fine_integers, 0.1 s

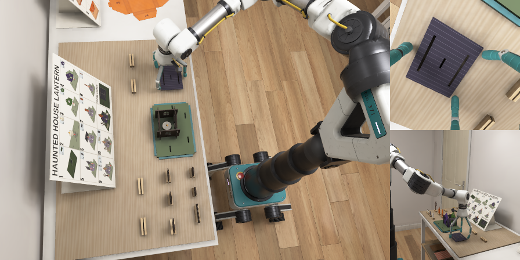R 471 -442 35, 0 0 -100, 100 0 0, 121, tips 0 -85 200, 50 29 199, -50 29 200. Base. Camera 573 191 1174, -16 -31 -94, -98 14 12
47118,-44171,3517,-22244,-22148,66,12127,0,-8489,19990,5024,2876,19942,-5040,2937,19955,0,0,0

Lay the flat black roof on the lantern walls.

47103,-44186,2715,-22267,-22169,48,12132,0,-8485,19994,5092,2961,20017,-5063,2984,19961,5,-3,0
